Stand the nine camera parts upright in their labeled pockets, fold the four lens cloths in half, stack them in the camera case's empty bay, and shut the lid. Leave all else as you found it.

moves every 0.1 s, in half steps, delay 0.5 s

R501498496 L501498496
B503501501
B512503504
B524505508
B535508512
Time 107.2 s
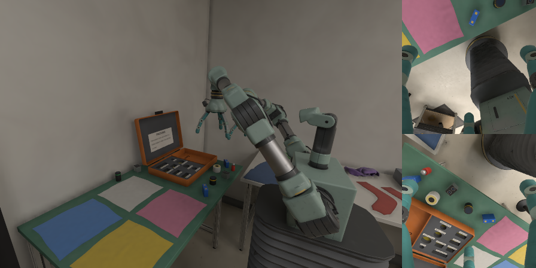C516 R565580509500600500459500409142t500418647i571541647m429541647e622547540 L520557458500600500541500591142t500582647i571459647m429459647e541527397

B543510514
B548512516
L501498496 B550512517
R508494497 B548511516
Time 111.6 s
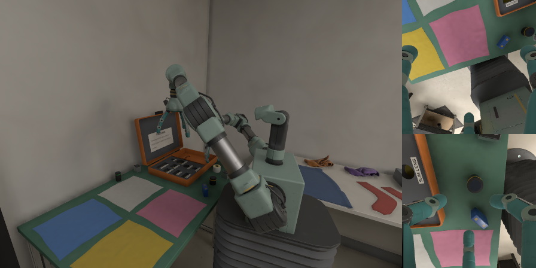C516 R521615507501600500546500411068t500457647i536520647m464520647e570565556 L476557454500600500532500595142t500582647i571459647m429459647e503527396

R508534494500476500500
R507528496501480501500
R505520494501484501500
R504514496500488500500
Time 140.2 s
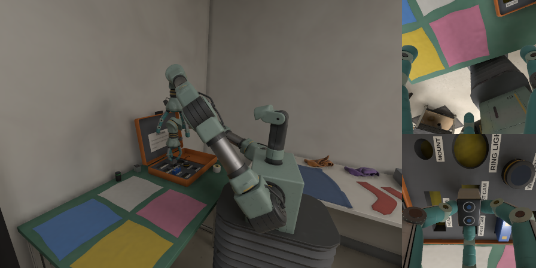C516 R458632542499600501552501414033t500476646i522512647m479512646e530575537 L476557454500600500532500595142t500582647i571459647m429459647e503526396

hold
hold
hold
hold
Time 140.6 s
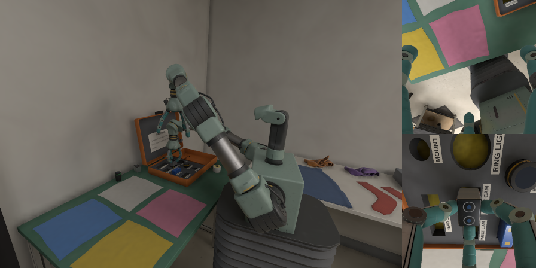C516 R458634543498600501551501414033t500476646i522512647m479512646e530577538 L476557455500600500532500595142t500582647i571459647m429459647e503526396

Rt501511496m508494496
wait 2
R504498496500500497500i486488492
R504498493498500496500
R504500493498500496500
R503500494498500496500i487488493m508495496
R503502494
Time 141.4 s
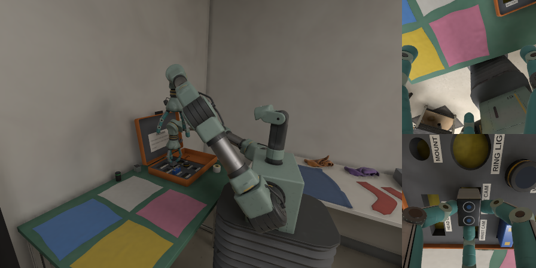C516 R458634542498600501551501414033t500475647i521512647m479512646e530577538 L476557455500600500532500595142t500582647i571459647m429459647e503526396

hold
R504502496
R503504497
R503508497
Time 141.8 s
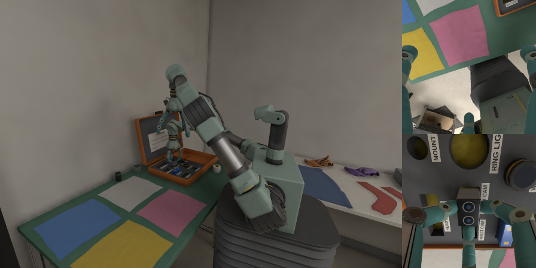C516 R458634542500600500551500414033t500475647i521512646m479512646e529577537 L476557455500600500532500595142t500582647i571459647m429459647e503526396

R503510497
R503512497t501512495m507495497
R503514497
R503514497
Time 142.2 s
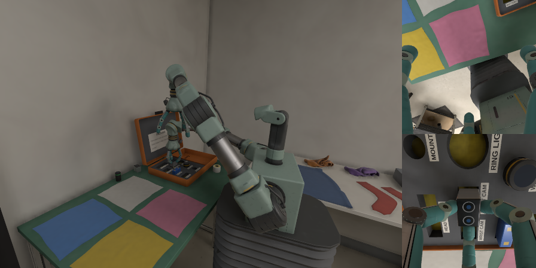C516 R458635542501600499551499414033t500475647i521512646m479512645e529577536 L476557455500600500532500595142t500582647i571459647m429459647e503526396

R503514497
R503510497
R503508497
R503504497
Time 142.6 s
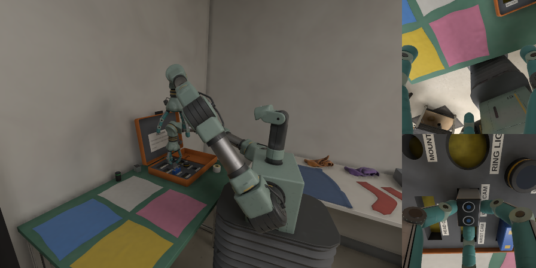C516 R458637542501600499551499414033t500475647i521512646m479512645e529578537 L476557455500600500532500595142t500582647i571459647m429459647e503526396

R503502497
hold
hold
Rt501509497i491491495m505497498
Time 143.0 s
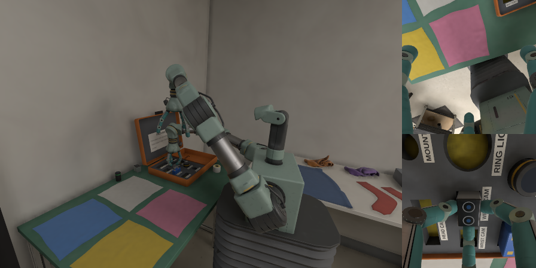C516 R458640542501600499551499414033t500475647i521512646m479512645e529580537 L476557455500600500532500595142t500582647i571459647m429459647e503526396

Rt500503499i497497498m502499499
Rt500499500i501500500m499500500
Rt500498500i502501500m498501500
Rt500497500i502501500m497501500
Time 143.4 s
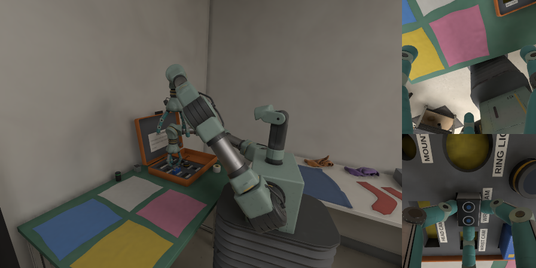C516 R458641542501600499551499414033t500475647i521512646m479512645e529580537 L476557455500600500532500595142t500582647i571459647m429459647e503526396

Rt500496500i503502500m496502500
Rt500494500i505503500m496503501
Rt500496500m496502501
Rm497502501
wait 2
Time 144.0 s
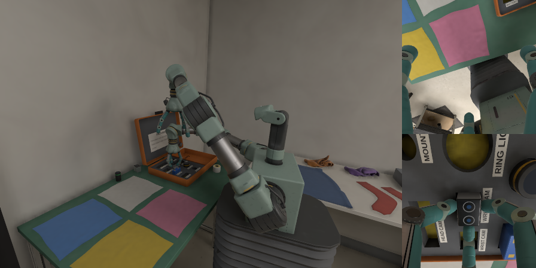C516 R458641542501600499551499414038t500472647i524514646m477513646e529580537 L476557454500600500532500595142t500582647i571459647m429459647e503526396

hold
R503488497t500492500i507504500m493504500
R503476497t500488500i510506500m490506500
R503458497
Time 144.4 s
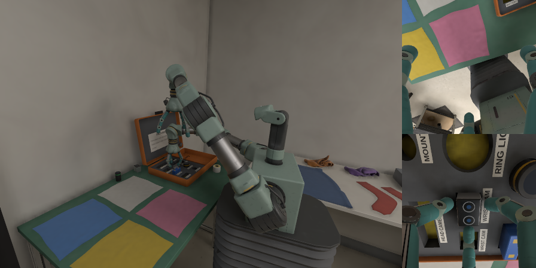C516 R458641542501600499551499414049t500467647i528516647m472516647e529580537 L476557455500600500532500595142t500582647i571459647m429459647e503526396

R506446497
R524440498500504500500
R547444500500508500500
R578458504500514500500
R602476508500518500500
R618490509500522500500
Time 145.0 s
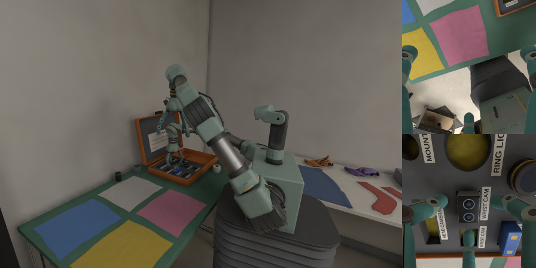C516 R459639542501600499551499414069t500457647i536521647m464521647e529579537 L476557455500600500532500595142t500582647i571459647m429459647e503526396

R622496507500524500500
R622498504500524500500
R622498504500524500500
R620498506500524500500
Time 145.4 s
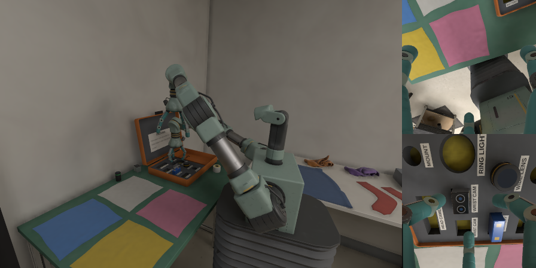C516 R463630542501600499549499413072t500456647i538522647m462522647e535573541 L476557454500600500532500595142t500582647i571459647m429459647e503526396

R622498507501524499500
R622498507500524497500
R622498507500524497500
R622498507500524500500
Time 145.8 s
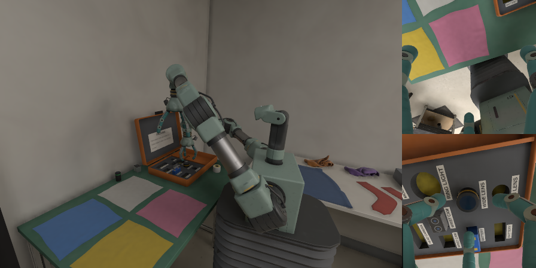C516 R484629544500600500536500407072t500456647i538522647m462522647e554573553 L476557455500600500532500595142t500582647i571459647m429459647e503526396

R622500507500522500500
R616512507500522500500
R606526506500520500500
R577548503501516499500
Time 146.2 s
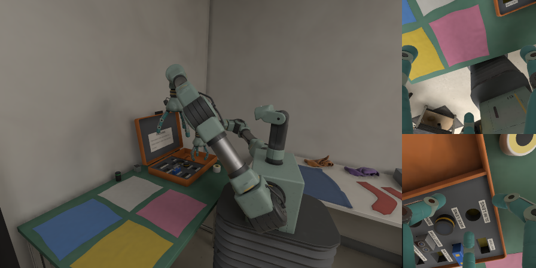C516 R505629545500600500522500403072t500456647i538522647m462522647e573576560 L476557454500600500532500595142t500582647i571459647m429459647e503526396

R545562501
R518564498
R507556498
R503540497
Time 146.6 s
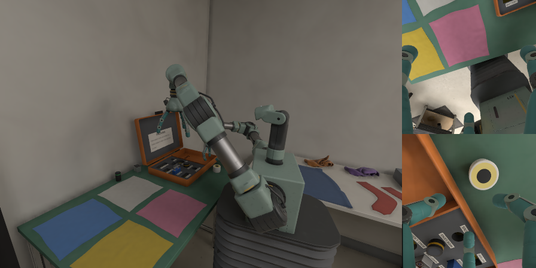C516 R525630547499600500509500400072t500456647i538522647m462522647e593582563 L476557454500600500532500595142t500582647i571459647m429459647e503526396

R503524497
hold
hold
R500498497
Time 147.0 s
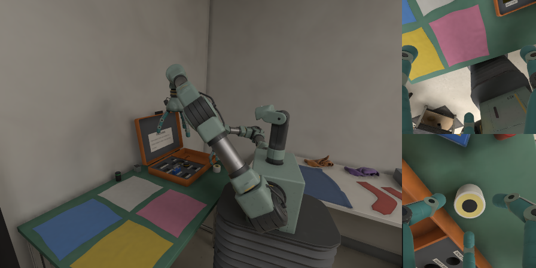C516 R535639548500600501502501400072t500456647i538522647m462522647e603589563 L476557454500600500532500595142t500582647i571459647m429459647e503526396

hold
hold
hold
hold
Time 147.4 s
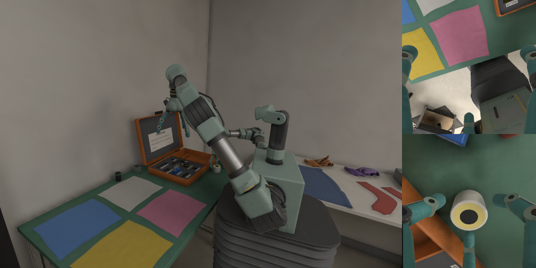C516 R535645548500600501502501400072t500456647i538522647m462522647e604591563 L476557455500600500532500595142t500582647i571459647m429459647e503526396

Rt500504500i497498500m504498500
Rt500505500i496497500
Rt500505500i496497500m505497500
Rt500505500i496498500m505497500
Rt500505500i496498500m505497500
Rt500505500i496498500m505497500
Rt500506500i496498500m505497500
Rt500506500i496498500m500500499
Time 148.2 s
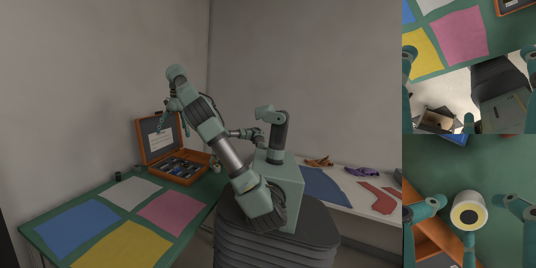C516 R535645547500600500502500400067t500459647i536521647m464521647e603591563 L476557454500600500532500595142t500582647i571459647m429459647e503526396

Rt500503500i496498500m499501500
Ri500499500m501499500
Rt500505498i495496498m508496498
Rt500509497i489493496m513492496
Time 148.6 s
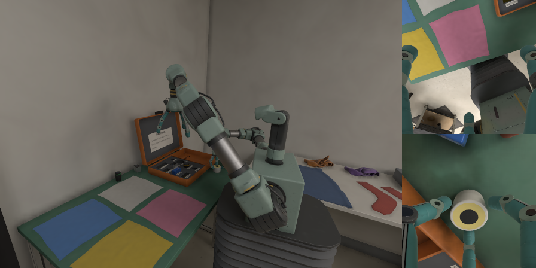C516 R535645547500600500502500400056t500465647i532518647m469518647e603591563 L476557454500600500532500595142t500582647i571459647m429459647e503526396

Rt500512496i485491495m515491495
hold
hold
R501486499
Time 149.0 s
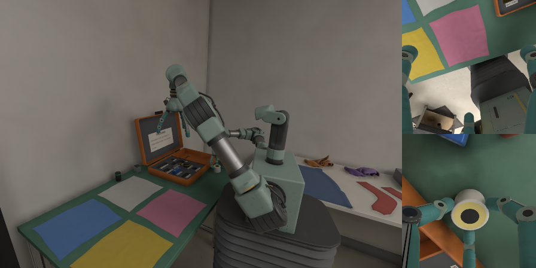C516 R535645548500600500502500400051t500468647i529517647m470518647e603591563 L476557454500600500532500595142t500582647i571459647m429459647e503526396

R501474499
R501458499
R500446497
R497428497
R490418499e482466499
